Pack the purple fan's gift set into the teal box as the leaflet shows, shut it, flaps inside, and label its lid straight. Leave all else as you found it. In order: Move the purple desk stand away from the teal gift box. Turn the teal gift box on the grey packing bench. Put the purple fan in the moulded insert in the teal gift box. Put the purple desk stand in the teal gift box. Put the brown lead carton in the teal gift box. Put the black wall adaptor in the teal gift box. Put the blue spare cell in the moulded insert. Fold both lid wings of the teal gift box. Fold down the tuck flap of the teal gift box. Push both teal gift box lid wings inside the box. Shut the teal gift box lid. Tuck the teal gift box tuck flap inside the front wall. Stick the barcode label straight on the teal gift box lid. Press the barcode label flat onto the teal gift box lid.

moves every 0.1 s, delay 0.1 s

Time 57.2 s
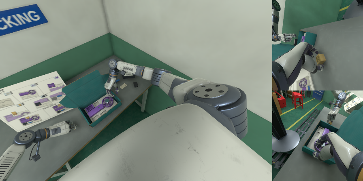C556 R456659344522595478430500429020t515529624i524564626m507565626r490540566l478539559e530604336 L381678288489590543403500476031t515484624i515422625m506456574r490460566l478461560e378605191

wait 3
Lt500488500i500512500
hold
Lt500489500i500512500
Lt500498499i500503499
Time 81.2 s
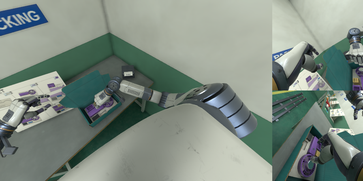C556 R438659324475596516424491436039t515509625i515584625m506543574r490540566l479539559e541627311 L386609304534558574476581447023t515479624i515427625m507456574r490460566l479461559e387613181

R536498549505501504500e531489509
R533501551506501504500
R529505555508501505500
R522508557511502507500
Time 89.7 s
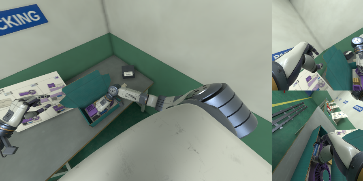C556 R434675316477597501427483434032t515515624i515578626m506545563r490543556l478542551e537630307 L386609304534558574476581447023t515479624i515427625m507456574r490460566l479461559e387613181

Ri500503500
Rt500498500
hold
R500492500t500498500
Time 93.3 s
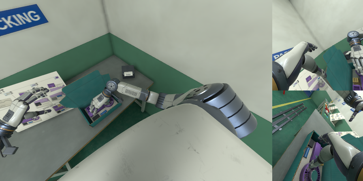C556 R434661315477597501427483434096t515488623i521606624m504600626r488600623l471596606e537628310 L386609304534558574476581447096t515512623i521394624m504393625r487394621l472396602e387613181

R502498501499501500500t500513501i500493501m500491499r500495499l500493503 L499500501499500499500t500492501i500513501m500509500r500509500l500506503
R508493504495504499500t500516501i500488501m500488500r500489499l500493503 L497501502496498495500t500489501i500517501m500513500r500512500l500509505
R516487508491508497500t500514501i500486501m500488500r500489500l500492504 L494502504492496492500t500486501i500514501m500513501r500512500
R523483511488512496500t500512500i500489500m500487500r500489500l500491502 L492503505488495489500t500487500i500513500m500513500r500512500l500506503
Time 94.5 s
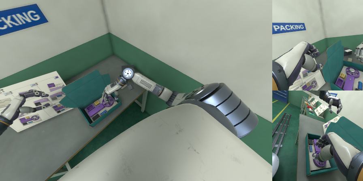C556 R454646323482594470408474472031t515524625i521570626m504569625r488571622l472572609e555626310 L379612307546569556513557419033t515478624i521431625m504430625r487430622l473425609e374596182

R522482517485514495500t500504500i500496500m500497500 L491505505485493486500i500502500m500501500e488481509
R519482518485514495500t500499500i500499500 L491505505485493486500t500499500i501501500m500501500e490485510
R518482520485514495500t500502500i500498500m500499500 L490505505485493486500t500497500i500502500m500501500
R515482523485514495500t500501500i500499500 L490505506485494486500t500498500i501500500m500501500
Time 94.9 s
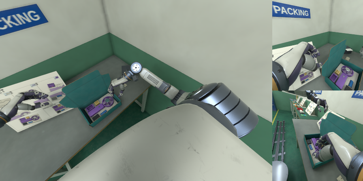C556 R464637330480587454403477499026t515527624i521567625m504568625r488567622l472569609e561624311 L376615309555570545531533411027t515475625i521434625m504433625r487433622l472431609e369589185

R512482526486514494500t500503500i500498500 L490505506485494487500i500499500
R507482530486514494500t499500500i501500500 L491506506485493486500i500499500
R503483533486515494500t500499500i500501500 L493508506485493486500
R496484540487515494500t500499500i500501500 L497512508486493487500
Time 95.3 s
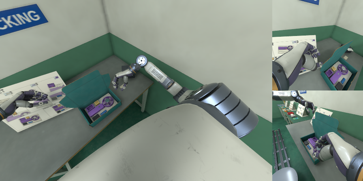C556 R469630339476578442403486521023t515528624i521566625m504567625r488567622l472569609e564621314 L372616311565567536542507410025t515473625i521434625m504434625r487433622l472431609e367586191

R488485545488514493500 L503515510487495488500
R478487549489513493500 L511518511491496492500
R471489551490512494500 L515518510495498495500
R468491551491511494500 L511511506
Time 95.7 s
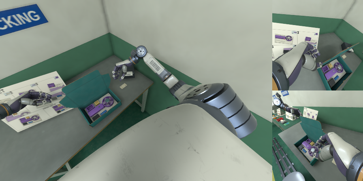C556 R466624353471570435408498539024t515527624i521567625m504567625r488567622l472569609e556616323 L373621314572562530548486413025t515473625i521434625m504434625r487433622l472431609e366587198

R467493548492511494500
R464497544493511494500
R464504533494510494500
R470511513496507496500
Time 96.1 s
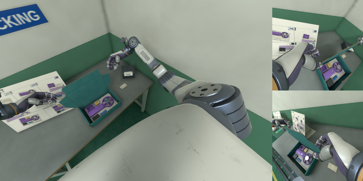C556 R452620374465563430416512553024t515527624i521567625m504567625r488567622l472569609e539608334 L376625316573561529549483414025t515473625i521434625m504434625r487433622l472431609e367588199

R481515496
R491511492
R498504496
hold
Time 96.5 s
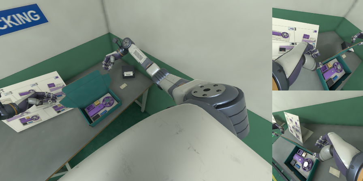C556 R444624377464561430420518557024t515527624i521567625m504567625r488567622l472569609e532607335 L377625316573561529549483414025t515473625i521434625m504434625r487433622l472431609e367588199

hold
hold
hold
hold
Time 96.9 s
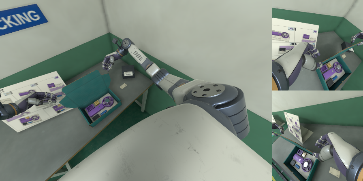C556 R444625377463562430420517557024t515527624i521567625m504567625r488567622l472569609e532607335 L376624316573561529549483414025t515473625i521434625m504434625r487433622l472431609e367588199

R499502496i500499500r500497500l500496500 L503503501t500498500i500501500r500503500l500504500
R497506493t500505499i500497499m500499499 L507506503499500500500t500494498i500503499m500502499
R494511488500500499500t500503500i500496500m500496500r500497500 L512510505t500497500i500503500m500503500r500503500
R493513486t500503500i500499500m500499500 L515512507t500497500i500502500m500501500
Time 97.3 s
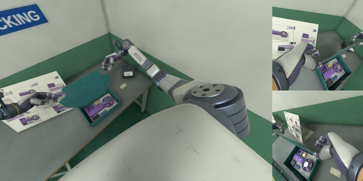C556 R443626375463562430420517557021t515530624i521565625m504566625r488564622l472566609e532608334 L378626316573562529549482415020t515469624i521436625m504435625r487436622l472434609e367588199

R492514484t500506499i500497500m500498500 L517515507t500494499i500503500m500501500
R492514484t500501500i500499500 L517515507t500499500i500501500e502504506
R493512486t500504499i500497499m500498500 L513512506t500502500m500501500
R495508490t500499500i500499500m499500500 L510508505
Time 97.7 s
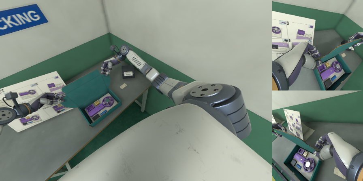C556 R440631369464562430420518557014t515533624i521562625m504564625r488563622l472566609e533612331 L384632319573562529549482415015t515466624i521438625m504436625r487437622l472435609e368591202

R497504495t500497501i500501501m500499501
L502502501
Ri500501500m500499500 L500500500
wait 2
Rt500505500i500495500m500495500r500494500l501494500 Lt500496500i500505500m500504500r500505500l500505500
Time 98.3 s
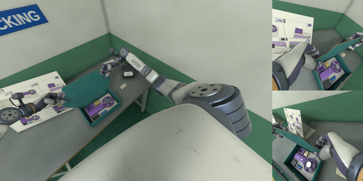C556 R439633367464562430420518557017t515531624i521563625m504562625r488563622l472566609e533613329 L386633320573562529549482415017t515469624i521438625m504437625r487437622l472435609e369591203

hold
Rt500505500i500495500m500495500r500494500l500494500 Li500505500m500505500r500505500l500506500
Rt500505500i500495500m500495500r500494500l500494500 Lt500497500i500505500m500505500r500505500l500506500
Rt500505500i500495500m500495500r500494500l500495500 Lt500497500i500505500m500505500r500505500l500506500
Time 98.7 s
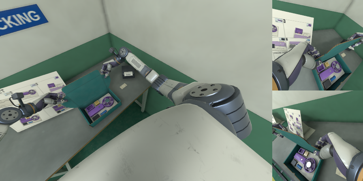C556 R439633367464562430420518557006t515536625i521558626m504557626r488557622l472559609e533613329 L386633320573562529549482415009t515466624i521443625m504442625r487442622l472441609e369591203

Rt500505500i500494500m500494500l500495500 Lt500497500i500505500m500505500r500505500l500505500
Rt500502499i500498499m500499499r500495499l500495500 Lt500497500i500504500m500505500r500504500
Rt501514495i499494497m501497498r500497499 Lt500496499i500503499m500501500r500505500l501504500
Rt503525489i499489495m501494496r501496498 Lt501484494i499508496m500503498
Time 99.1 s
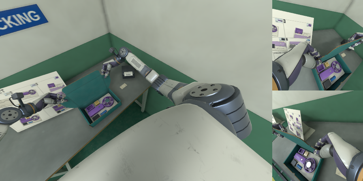C556 R439633367464562430420518557001t515537625i521553626m504554626r487552622l472552610e533613329 L386633320573562529549482415002t515464624i521447626m504447626r487448622l472447609e369591203

Rt504532484i499486493m501492496r501495498 Lt503474488i499513493m501505496r501504498
R501500499499502500500t504530485 L501500499500498500500t504471486i499516492m501507496r501506497
R502500498499506500500i499485493m500492496l500499500 L501500498500494500500i498516493l500501500
R504500497499511500500r501494497 L502500496499489500500m500507497r501505498
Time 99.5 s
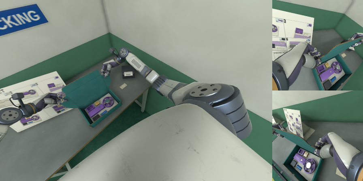C557 R439633367462562431421518559000t516540624i522553625m504553625r487552622l472551609e533613329 L386633320573562530550482415000t516461624i525449625m504448624r487449622l473450609e369591202

R505500496500516500500 L504499495500484500500t502472486m500506497
R505500495500520500500i495486494 L506500495500481500500t502471486m500505498
R505500494499521500500 L506500495500479500500
R504500495499521500500r501495498l501499499 L506499496500479499500r501506497l501501499
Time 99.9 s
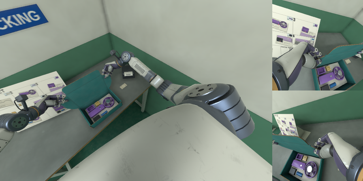C556 R440633366448562441436517575000t516540624i523552625m504553625r487552622l472551610e540618324 L387634319564563545567482428000t517462624i527450625m504448624r487449622l472450610e368590198

R503500495499521500500 L506500497500479499500
R503501495499521500500 L506500498500479499500i493514493l502502499
R502501494499521500500 L506500498500478499500
R502501494499521500500 L506500498500478499500
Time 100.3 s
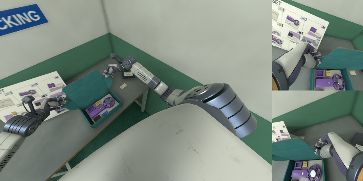C556 R441633365433561458459517590000t515540624i521552625m503553625r487553622l472551609e546624316 L388633318549562561584482449000t515462624i520450625m504448625r487448622l472449609e372597194

R501501494499521500500 L506501499500478499500i502512495
R501501494499521500500 L506501499500478499500
R500501493499522499500 L506501499500478499500
R500501493499522500500 L506500500500478499500i498514493e519524518
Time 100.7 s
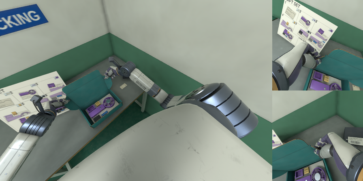C556 R441633364424561478486517597000t515540624i521552625m503553625r487553622l472551609e546630307 L390633317530562572595483475000t516462624i522450625m504448625r487449622l473450609e379607195

R500501493499521500500 L506500501500478499500e519523522
R499501493499521500500e484510478 L507501501500478499500e521522525
R498501493499521500500e489504488 L507501501500478499500i501512494l500501499e523521526
R497501493499521500500e493501497 L507501501499478499500
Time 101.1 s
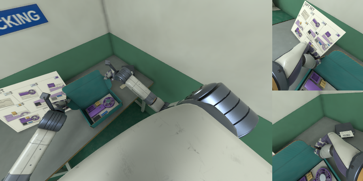C556 R441633362421562500514517597000t515540624i521552625m503553625r487553622l472550609e539635296 L391633317508562578598483503000t515462624i518450624m504448625r487449622l473450609e386616202

R497501493499521500500e491500501 L506501501499478499500
R496501493499522500500e489499504 L506501502500478499500
R496501493499521501500e486497507 L506501503500478499500
R495501494499521501500e484495510 L506501503500478499500e530514532
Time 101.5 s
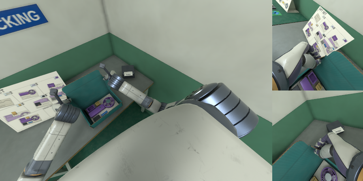C556 R441633361425562523541517590000t515540624i521552625m503553625r487553622l472550609e536635296 L392633318486562578594482531000t515462624i520450624m504448625r487449622l473450609e395622213

R495501494499521500500e481494513 L506501504500478499500e540517531
R495501495499519500500e481493514 L505501503500480499500e544517526
R496501496499515500500e483494509 L505501502500484499500e537512521
R497501497499510501500e487497503 L503501501500490499500e522506514
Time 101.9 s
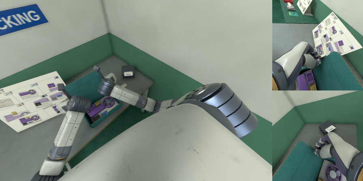C556 R440633360433561542563517576000t515540624i521552625m503553625r487553622l472550609e530633301 L393633318466562571582482555000t515462624i520449624m504448625r487448622l473450609e408628224

L502501501500495499500
R498501499499502500500 Li500512495l499500500
Rr501494497
hold
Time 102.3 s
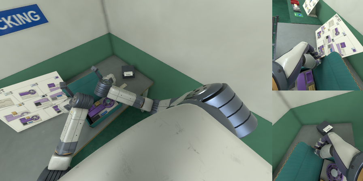C556 R440633360436562546568517571000t515540624i521552625m503553625r487553622l472550609e527632302 L394633319461562568578482560000t516462624i522449625m504448625r487448622l472450609e414630227

hold
R499501501499496501500t502517494i499492497m501496499r501496499 L499500500500504500500t501483493i498507497m500503498r501504498
R500501502499492501500t500502500i500499500m500499500r500499500l500499500 L498500500500508500500t500498500i499501500m500501500r500501500
R501501503499486500500t500498500i500502500m500502500r500502500l500502500 L497501499500513499500t500502500i500498500m500498500r500498500l500498500
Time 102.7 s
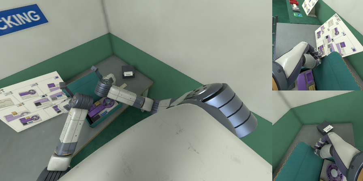C556 R440633360435561544566518573000t515539624i521553625m504554625r488553622l472550609e527632302 L393633318463562569580483558000t516462624i523449625m504448625r488448622l472450609e414630227

R501502503499483500500t500497500i500504500m500504500r500504500l500503500 L497501499501517499500t500504500i501496500m500496500r500496500l500496500
R501502504499480500500t500492500i500509500m500510500r500510500l500513500 L496501499501519500500t500509500i501486501m500490500r499483502l499488500
R501502504500480500500t500488499i500515499m500512499r499516500l501520500e529492517 L496501499500519500500t499511500i501482500m500487500r500486499l499486500e477493472
R501500505500480500500t500491500m500511500r500514499l501518499e529489519 L495501499500519500500t499507500i498488500m500487500r501489498l500486500
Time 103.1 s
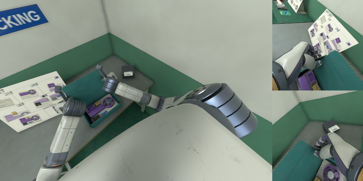C556 R440633360426562527547518586012t515533625i521560625m504561625r487560622l472559609e536631305 L393633318480562576591482538014t516469624i524440626m504440625r487437623l472442609e408629218

R501500506500481500500i500505500m500505500r500506499l502512499e528487519 L495500499500520500500i498496499m500494500r501497498l501491500
R501499506500481501500r501499500l500503500e526486519 L495500499500520500500i498501500r500499500l501493500
R501500506500480500500m500499500l499498501 L494500499500520500500l501498500
R501500506500480500500l499496501 L494500500500520499500m500501500
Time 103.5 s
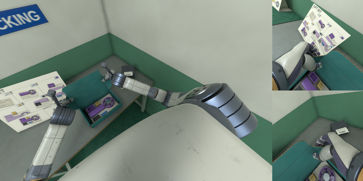C556 R440633362422562507523518596027t515526624i521568625m504568625r488569621l473574609e547626312 L392633318501562579598482513028t515474624i521432625m504432625r488431621l473429609e398625208

R500500506500480500500 L494500500500519499500l500501500
R500500506500481500500 L494500501500519500500
R501499506500481500500 L493499499500519500500
R506494507500486500500 L493494494500515500500l500501500
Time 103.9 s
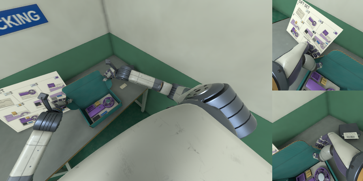C556 R440634363423562486497518598026t515526625i521568625m504567625r488568622l473570609e555619320 L390633318521562576598482487027t515474624i521433625m504433625r488432621l473429609e390619200

R513489508500491500500 L492489488500510500500e481479480
R519484507500495500500 L492484482e484480479
R522482507 L491482479e487481478
R520484506 L493484481e491485481
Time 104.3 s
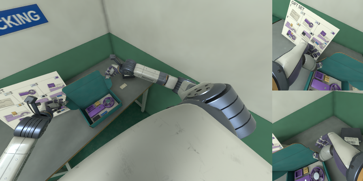C556 R445629365425562477485518597026t515526625i521568625m504567625r488568622l473570609e562612325 L387629313530562572595482476027t515474624i521433625m504433625r488432621l473430609e383611193

R515489504 L494488486
R508494503 L496494492
hold
hold
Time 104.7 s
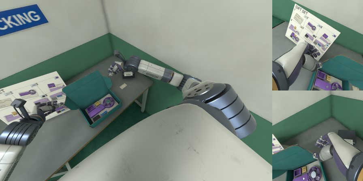C556 R450625367425562477485518597026t515526625i521568625m504567625r488568622l473570609e567608327 L385625308530562572595482476027t515474624i521433625m504433625r488432621l473430609e380607187

hold
hold
hold
hold
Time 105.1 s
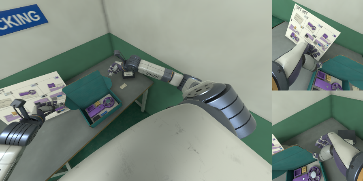C556 R450625367425562477485518597026t515526625i521568625m504567625r488568622l473570609e567608327 L385625308530562572595482476027t515474624i521433625m504433625r488432621l473430609e380607187

hold
hold
hold
hold
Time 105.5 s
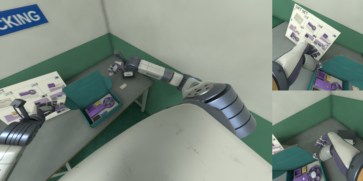C556 R450625367425562477485518597026t515526625i521568625m504567625r488568622l473570609e567608327 L385625308530562572595482476027t515474624i521433625m504433625r488432621l473430609e380607187

hold
hold
hold
hold
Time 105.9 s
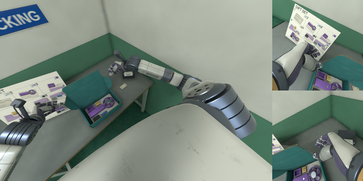C556 R450625367425562477485518597026t515526625i521568625m504567625r488568622l473570609e567608327 L385625308530562572595482476027t515474624i521433625m504433625r488432621l473430609e380607187

Lt500501501i500498501
Lt500509502i499489502m500508496r500506498l500501500
Lt500522502i497475502m501521478r501521485l503513495
Lt500531499i495469498m502522462r502526467l506529479
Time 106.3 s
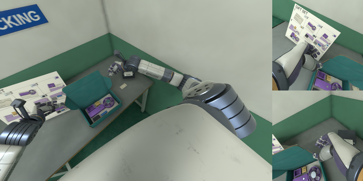C556 R450625367425562477485518597026t515526625i521568625m504567625r488568622l473570609e567608327 L385625308530562572595482476033t515479626i521425627m504438622r487436620l473431609e380607187

Lt500528497i495475496m501513459r502520458l506529462
Lt500518497i498487496m500503475r502508465l502515460
Li498492497m501501490r501501479l500501476
Lm501500496l499497491
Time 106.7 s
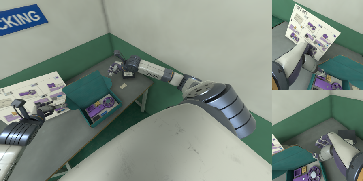C556 R450625367425562477485518597026t515526625i521568625m504567625r488568622l473570609e567608327 L385625308530562572595482476069t515511623i516398625m505456578r490461573l479462566e380607187

Lr500499496l500500496
hold
Rt500496501i500505502m500496498r500499499
Rt499485502i498518503m501484486r500488493l501494498
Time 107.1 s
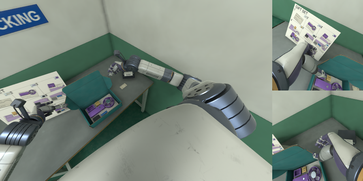C556 R450625367425562477485518597026t515526625i521568625m504567625r488568622l473570609e567608327 L385625308530562572595482476071t515512623i515398625m507456575r490460566l478461560e380607187

Rt500472501i496530500m502477468r501477477l505477488
Rt501468498i495530497m502482457r502474457l507469468
Rt501476496i496520495m501494467r502486455l505477459
Rt500488497i498508497r501496474l501493469
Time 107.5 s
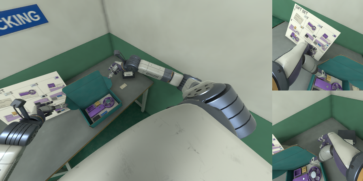C556 R450625367425562477485518597061t515495625i516601625m506543585r489540586l479541586e567608327 L385625308530562572595482476071t515512623i515398625m507456575r490460566l478461560e380607187

Rm500500494l500500484
Rr500500498l500502494
Rr500500498l500501496
Rt500508501i500493500r500501497 L498500500501501501500t500486502i500508501
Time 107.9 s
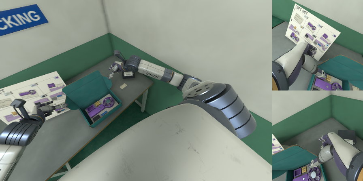C556 R450625367425562477485518597069t515488623i515601625m506543574r490539569l479539562e567608327 L385625308530562572595482476071t515512623i515398625m507456575r490460566l478461560e380607187

Rt500511501i500489500l500500498 L491502498502505504500t500482502i500512501
R500495500t500515501 L484505497503508508500i500509500
R499481499502498498500t500512500i500490499 L478507495504511512500t500489500i500504498
R497465498504495495500t500512500i500488500 L477508496506513514500t500496500i500506499
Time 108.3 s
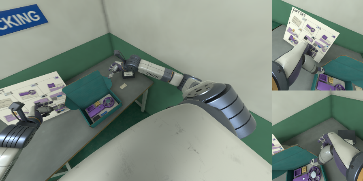C556 R450624367425562477485518597050t515502624i515590625m506543574r490540567l479539560e567608327 L381626308531562572594489469047t515495625i515410626m507456575r490460566l478461560e379605184

R492453496507491492500t500513500i500487500 L476507496506514515500t500495500i500503500
R485452492508489489500t500512500i500487500 L479507496506514514500t500496500i500505500
R478459487510487488500t500510500i500488500 L481507497506513515500t500497500i500504500
R473470483510486487500t500509500i500489500e462481523 L484508497506513515500t500497500i500505500m500500499r500500499
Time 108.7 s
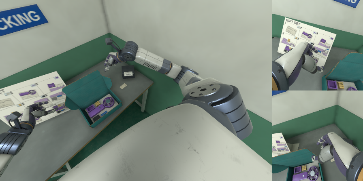C556 R448609365433570475477512597029t515515624i515576625m506543574r490540567l479539560e562601334 L373628307532562571588508453040t515490625i515414626m507456575r490460566l478461560e377599178

R471481481510486487500t500509500i500496500e460483519 L487507498506513515500t500501500i500501500
R469486480510487487500t500499500i500499500e457485516 L489505499507513515500t501495500i501506500l500500499
R468492479510487488500t501508498i501489498m500500499r500500498l500500499e456488511 L494505500507513514500t500500499i500499500
R467495479510487488500t500502500i499499500m500501500r500500499l501500500e455487508 L496505501507513514500i500499500r500500501
